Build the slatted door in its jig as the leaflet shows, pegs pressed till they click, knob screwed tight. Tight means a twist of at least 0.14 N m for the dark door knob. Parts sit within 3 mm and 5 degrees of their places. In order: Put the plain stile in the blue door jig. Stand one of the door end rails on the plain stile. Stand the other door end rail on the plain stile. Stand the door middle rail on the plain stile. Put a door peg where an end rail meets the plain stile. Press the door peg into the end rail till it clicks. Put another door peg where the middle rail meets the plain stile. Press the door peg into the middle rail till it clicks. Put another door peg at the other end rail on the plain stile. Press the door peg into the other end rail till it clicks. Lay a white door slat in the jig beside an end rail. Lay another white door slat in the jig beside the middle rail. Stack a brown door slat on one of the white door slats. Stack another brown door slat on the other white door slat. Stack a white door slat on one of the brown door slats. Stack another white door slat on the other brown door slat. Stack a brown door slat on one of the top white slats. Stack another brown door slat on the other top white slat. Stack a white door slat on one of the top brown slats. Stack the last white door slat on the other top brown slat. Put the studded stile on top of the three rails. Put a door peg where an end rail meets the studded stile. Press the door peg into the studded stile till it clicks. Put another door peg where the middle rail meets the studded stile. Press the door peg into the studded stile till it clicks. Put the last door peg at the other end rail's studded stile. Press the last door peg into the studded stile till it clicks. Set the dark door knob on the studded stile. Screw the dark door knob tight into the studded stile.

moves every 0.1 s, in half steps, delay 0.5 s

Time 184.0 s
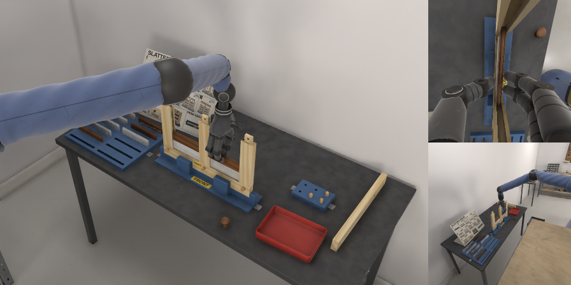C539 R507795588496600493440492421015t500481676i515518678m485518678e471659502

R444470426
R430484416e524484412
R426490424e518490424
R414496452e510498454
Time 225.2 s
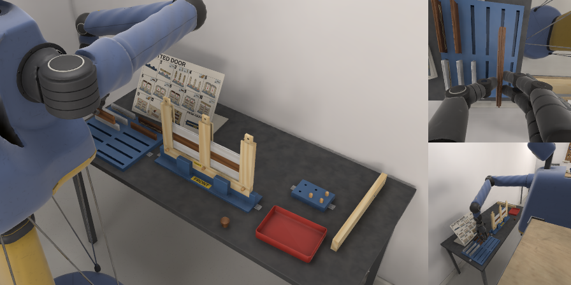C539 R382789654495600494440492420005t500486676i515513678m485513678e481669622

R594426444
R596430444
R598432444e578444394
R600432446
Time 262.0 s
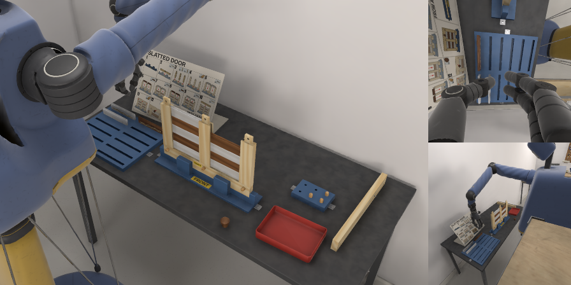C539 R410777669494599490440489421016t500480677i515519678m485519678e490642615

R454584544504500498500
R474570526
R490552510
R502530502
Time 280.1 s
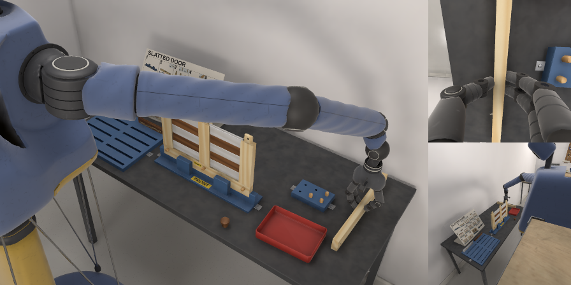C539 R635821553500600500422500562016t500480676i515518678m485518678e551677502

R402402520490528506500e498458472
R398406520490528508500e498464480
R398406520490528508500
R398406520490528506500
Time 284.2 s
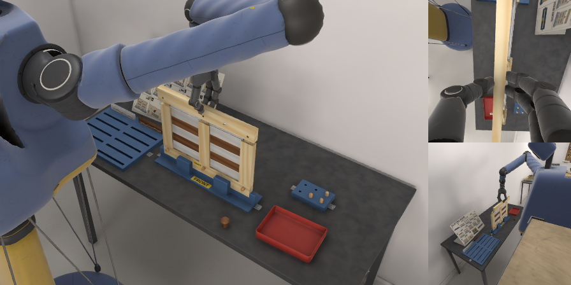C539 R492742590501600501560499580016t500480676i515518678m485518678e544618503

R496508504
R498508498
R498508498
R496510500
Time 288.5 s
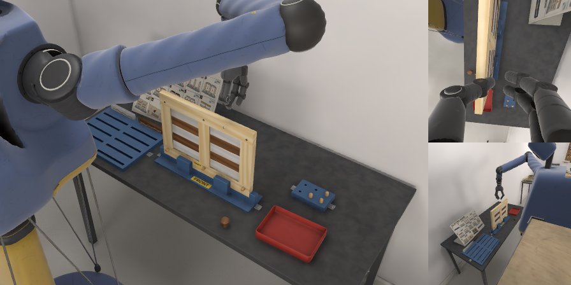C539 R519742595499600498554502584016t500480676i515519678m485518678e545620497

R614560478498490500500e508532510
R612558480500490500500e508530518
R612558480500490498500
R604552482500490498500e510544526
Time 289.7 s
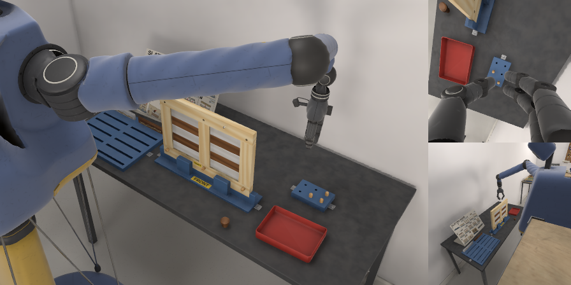C539 R589776583494600494533508594016t500480677i515519678m485519678e551644498

hold
hold
B498503500
B490510500
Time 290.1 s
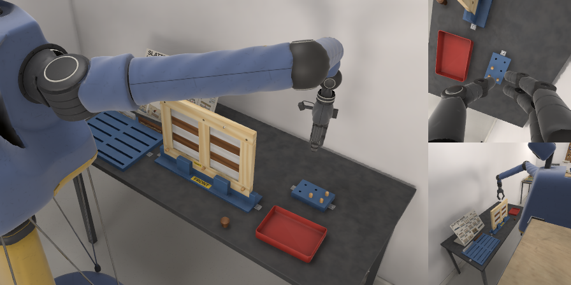C539 R591777583495600494533508594016t500480677i515519678m485519678e551645499

B479521500
B469531500
B462538500
B459541501
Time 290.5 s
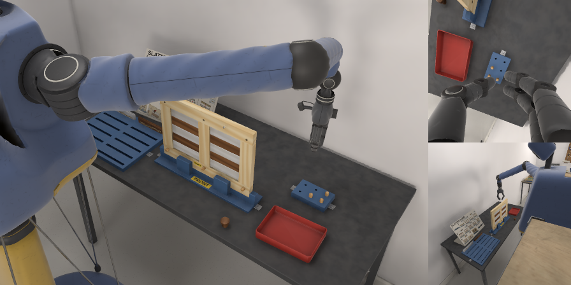C539 R591777583496600494533508594016t500480677i515519678m485519678e551645498

B459540501
B464536500
B472528500
B482517500
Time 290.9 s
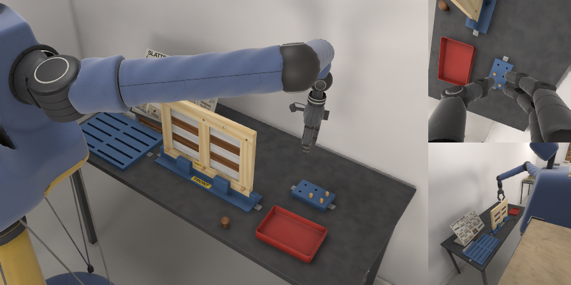C539 R578777581495600493533508594016t500480677i515519678m485519678e534644495

hold
hold
hold
hold
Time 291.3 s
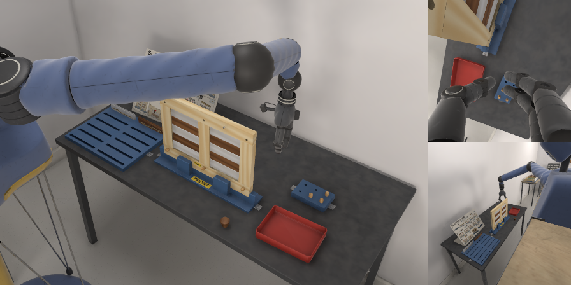C539 R557776578496600494533507594016t500480677i515519678m485519678e517645494

hold
hold
hold
hold
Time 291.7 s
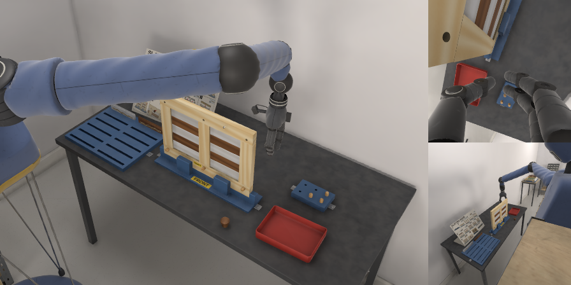C539 R552778577495600493533508594016t500480677i515519678m485519678e511645494

R518512496500498500500e504532506
R542526490502494498500e504542506
R568548480504490498500
R588560478504486498500
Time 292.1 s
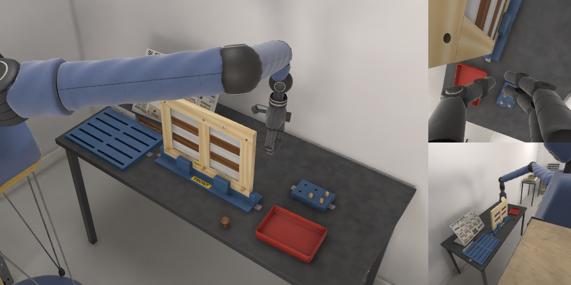C539 R551777577496600494533507594016t500480677i515519678m485519678e511645493

R598570476504486496500
R600574478506484496500
R600576476506484494500e498564558
R596574476506486494500e496572566
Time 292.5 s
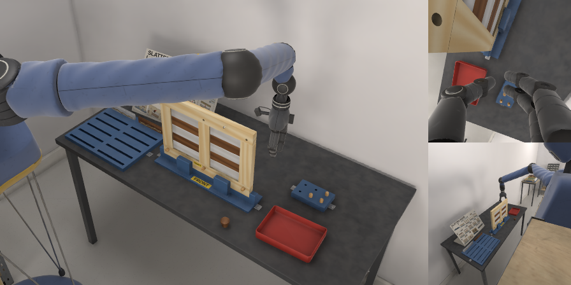C539 R557781576496600494530507595016t500480677i515519678m485519678e512651494

R578570480504488494500e490584562
R556568486504492494500e490596552
R530552494e488582536
R508536494502498496500
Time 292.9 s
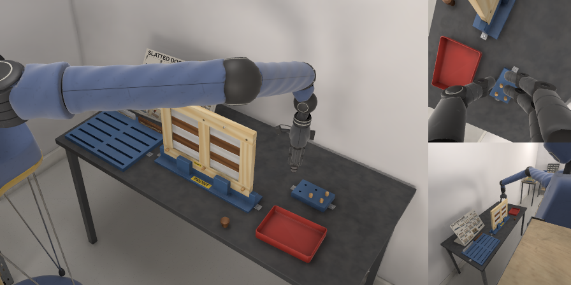C539 R575795572497600497521504598016t500480677i515519678m485519678e512658501

R496514498
R494502498
hold
hold
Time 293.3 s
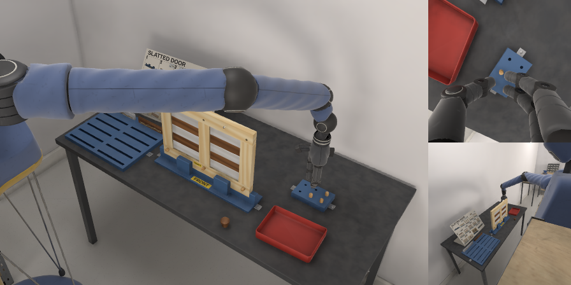C539 R594812568499600500513501599016t500480677i515518678m485519678e510677513

hold
R498496500
R496506502
R492524506
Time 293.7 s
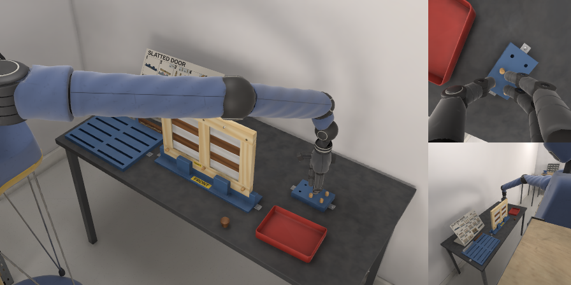C539 R594816568500600500512500599016t500480677i515518678m485519678e510678513

R492536508498500500500
R494538506
R496532502
R496526496
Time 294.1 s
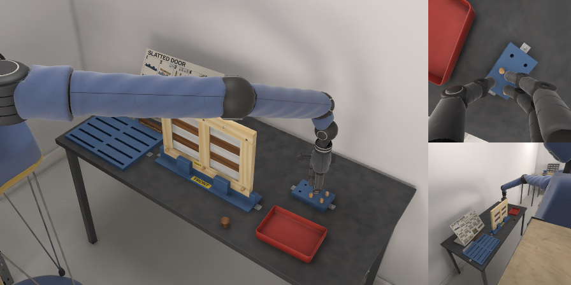C539 R594817568500600500512500599016t500480677i515518678m485519678e510679513

R494514498t500506500i500494500m500495500
R494504498
hold
Rt500506500i500494500m500495500
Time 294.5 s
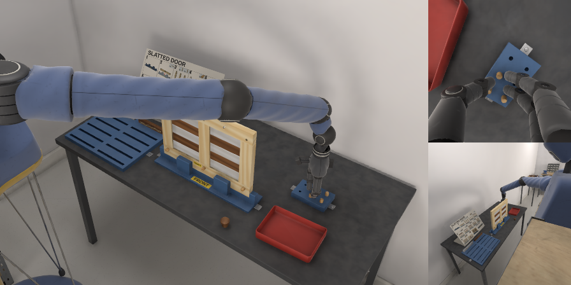C539 R594825570499600499512501599016t500480677i515518678m485519678e508686519

Rt500501499i500499499m500495500
R496504500
Rt500500499i500500499m500495500
Rt500504499i500497499m500499499
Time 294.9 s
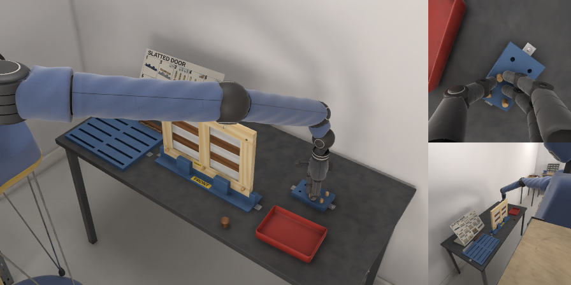C539 R594826569500600499512501599008t500484677i515515679m485514678e508687520

Rt500507498i500495499m500499499
Rt500508498i500494499m500499499
hold
Rm500499499
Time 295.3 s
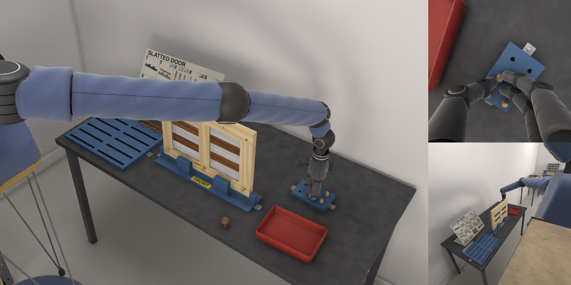C539 R594827570500600499512501599005t500484676i515514678m485509678e508688520

hold
hold
R494494498
R494484498
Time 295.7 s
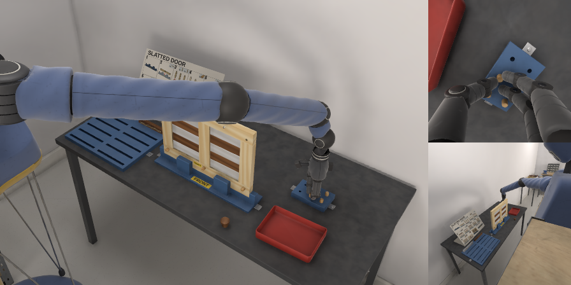C539 R594827570500600499512501599002t500486676i515513678m485508677e508688520

R496476498
R496468498i500492497
R494450498
R492436496502502498500
R478440488506508496500e512450436
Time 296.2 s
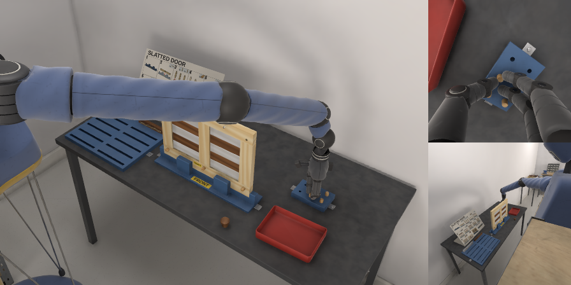C539 R594826570500600499512501599001t500487676i515515679m485507676e508687519

R464454476512516492500e514456394
R456460472516518490500e510468376
R450468472518520490500e498480372
R440482472522524492500
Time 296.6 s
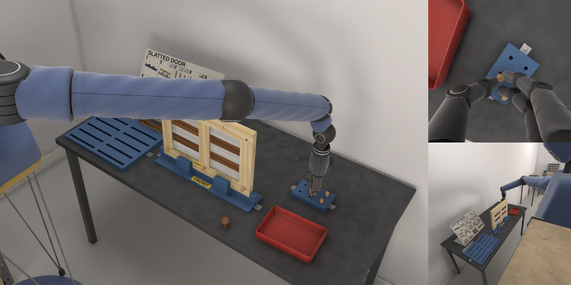C539 R593817570501600500512500599001t500487676i515514679m485507676e510680513

R436490468526526490500
R436492466526526490500
R426492464530528490500
R414492464534530490500
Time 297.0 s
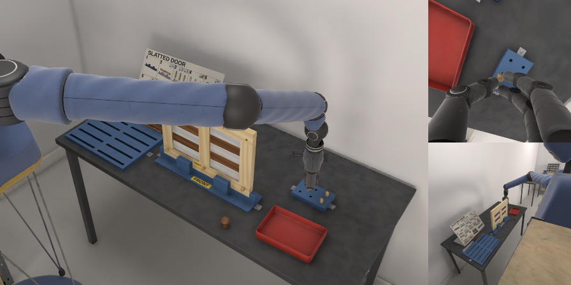C539 R586809565508599509524490597001t500487676i515514679m485507676e512670486

R404494458538534490500
R390488460544536492500
R374482462550538494500
R366474470554536496500
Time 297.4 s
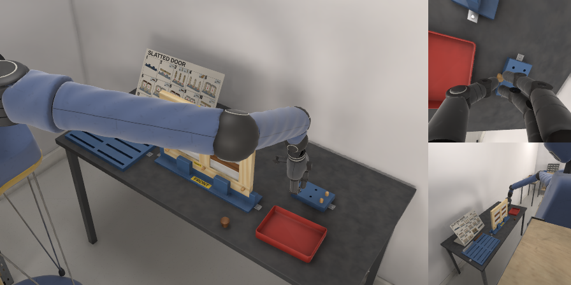C539 R573808559519595523540471587001t500487676i515515679m485507676e507670456

R364470480554534500500
R366464496552532502500
R368460512552532504500
R374456530550530508500t500504498i500491496
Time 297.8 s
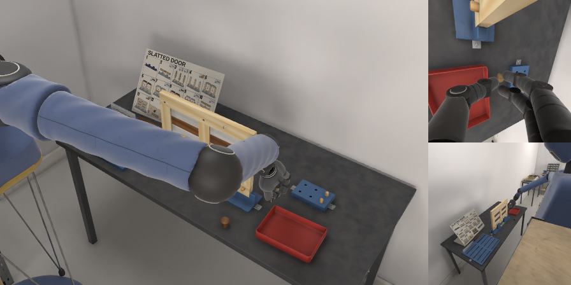C539 R555806552532586540555449566001t500487676i515515679m485507676e499671434

R382456546550526510500
R390454564548524512500e536538556
R396454574546522514500e548550584
R402454580544520514500
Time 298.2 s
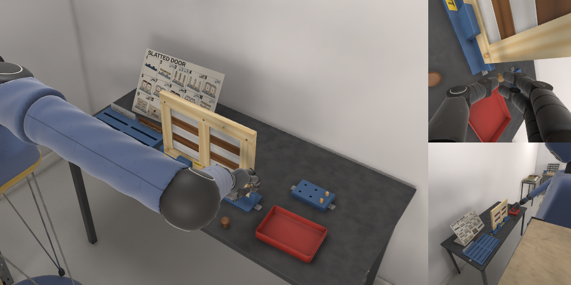C539 R524797551546566560569431524001t500487676i515515679m485507676e486669413

R402458580544518512500
R402460576542516512500
R404462572540514512500e532610630
R420470556532512510500e516604614
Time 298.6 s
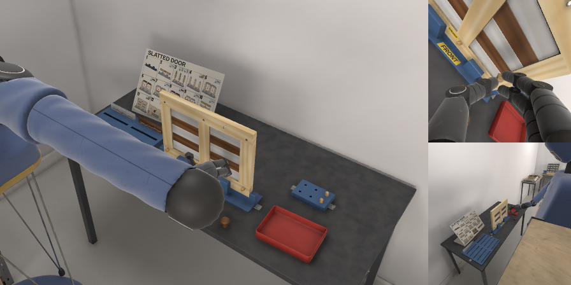C539 R502787563552550569577437488002t500486676i515514678m485507676e492675422

R442482536522508504500e506580580
R462490520516504502500
R468490516514502500500
R470490518512504502500e484552508
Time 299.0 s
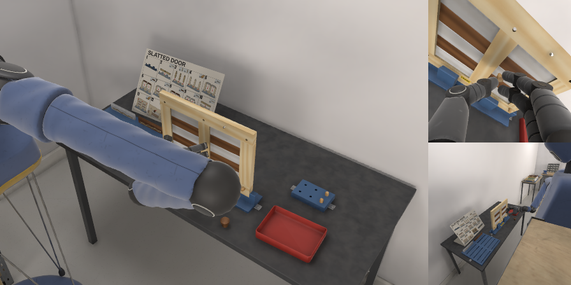C539 R485779576555537575580451466002t500486676i515514678m485507676e499688439

R468492518510504502500e474562488
R468490516510504502500e472560478
R468488516512502502500e470556480
R468486516512502502500e468556478
